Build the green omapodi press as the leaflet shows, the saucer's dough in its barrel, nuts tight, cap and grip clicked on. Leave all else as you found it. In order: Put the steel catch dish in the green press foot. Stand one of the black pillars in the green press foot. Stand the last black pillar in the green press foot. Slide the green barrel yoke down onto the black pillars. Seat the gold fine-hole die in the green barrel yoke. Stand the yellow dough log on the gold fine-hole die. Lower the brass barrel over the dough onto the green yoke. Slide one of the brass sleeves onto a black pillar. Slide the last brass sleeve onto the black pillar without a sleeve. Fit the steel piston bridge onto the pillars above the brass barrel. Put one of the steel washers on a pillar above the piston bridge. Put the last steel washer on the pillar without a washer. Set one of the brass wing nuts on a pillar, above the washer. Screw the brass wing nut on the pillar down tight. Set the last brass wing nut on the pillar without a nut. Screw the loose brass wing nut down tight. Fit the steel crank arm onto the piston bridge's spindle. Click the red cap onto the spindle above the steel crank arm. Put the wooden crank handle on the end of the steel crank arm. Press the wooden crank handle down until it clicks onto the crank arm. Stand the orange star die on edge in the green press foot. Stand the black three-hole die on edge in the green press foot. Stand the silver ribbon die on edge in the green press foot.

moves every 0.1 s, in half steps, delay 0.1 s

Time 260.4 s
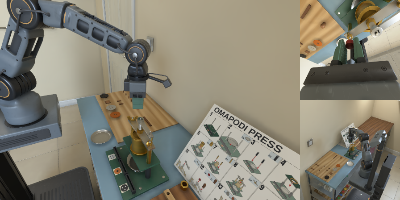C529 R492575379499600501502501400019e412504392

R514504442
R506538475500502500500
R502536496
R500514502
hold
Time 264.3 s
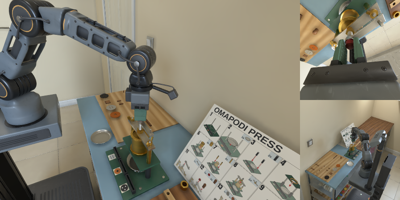C529 R495579367499600501498501400019e416508386

R500500500500500500513
hold
hold
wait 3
R500494500
R500472502
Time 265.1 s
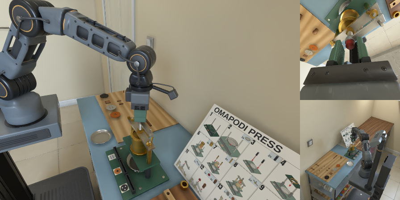C529 R495579367499600501498501400032e416508386

R499450510500498500506
R492452541500494500500
R487476570500488500500
R485522588500484500500
R483562590500484500500
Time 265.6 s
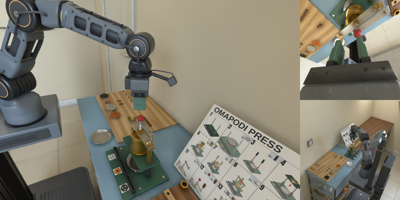C529 R494571374499600501502501400033e413505390

R483584588500484502500
R483586588500482500500
R483586588500482500500
R483584588500482500500
R483584588502482500500
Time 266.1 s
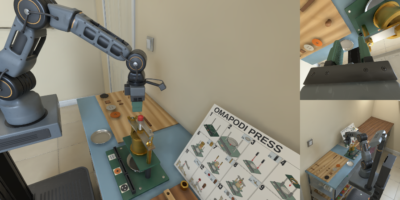C529 R489590397499600500517500402038e413504398

R482588586502482500500
R485592574500486500500
R490596559500488500500
R493584535
R497564512502496500500
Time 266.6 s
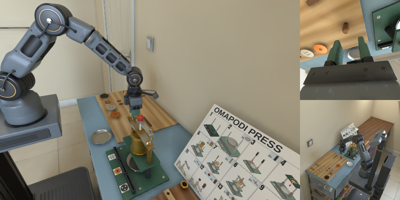C529 R485614417499600500531500405038e420511407

R500534502
hold
hold
hold
hold
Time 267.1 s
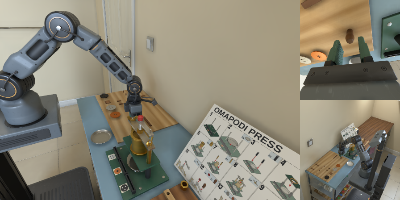C529 R484623419499600500533501405038e424515409

R500518500
R500538500
R500548500
R500542500500500500474
R500524500
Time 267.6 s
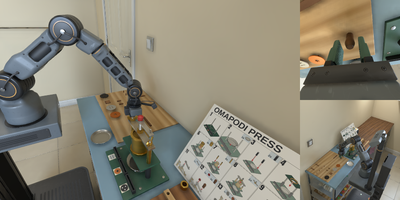C529 R485629419499600500533501405038e427518409

hold
hold
R500500500
hold
hold
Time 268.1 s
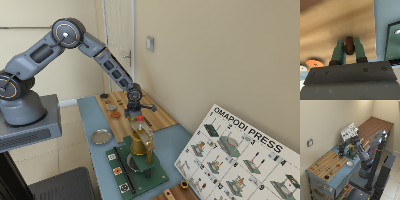C529 R485632419499600500533501405023e429520409

hold
R500496500
R500468500
R502434496500502500500
R504402483500504500500
R509388469500506500500
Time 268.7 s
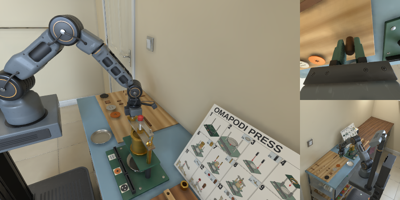C529 R485625419499600500532501405022e426517409

R515388448500508500500
R517396432500512500500
R520404422500514500500
R522410415498514500500
R523412413498514500500
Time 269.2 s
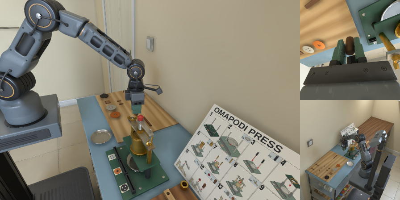C529 R488598405499600501524501403022e416506401

R525412411500514500500
R525410411500514500500
R523410413500514500500
R523412413498514500500
R523412413498512500500
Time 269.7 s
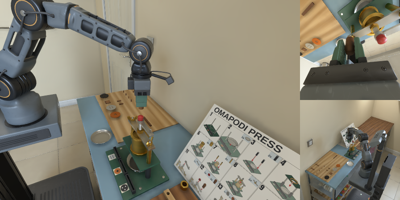C529 R495574382500600501512501401022e414505393

R523414413500512502500
R523418413500512500500
R525444407500510500500
R525482409500510500500
R518546438
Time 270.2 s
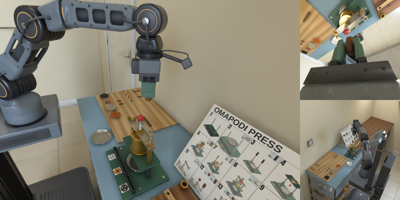C529 R501553360499600501501501400022e421514383

R509592473
R502598496498502500500
R502576500
R502542500
hold
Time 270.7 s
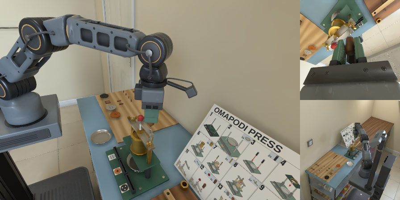C529 R504570351499600501497501400022e425519379

hold
hold
R500506502500498500509
R498512502
R498512500
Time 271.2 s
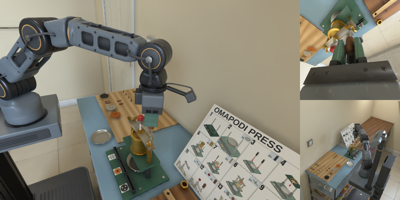C529 R504572351499600501498501400022e425519379

R500510500500500500509
R500504500500500500509
R500502500
R500500500500500500509
hold
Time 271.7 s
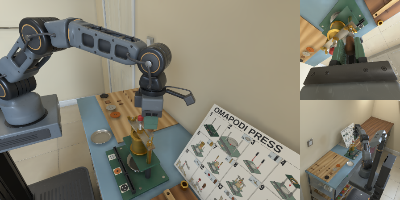C529 R504574351499600501498501400023e425519379

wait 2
R500504500
R500510500
R500514500
R500512500500502500500
hold
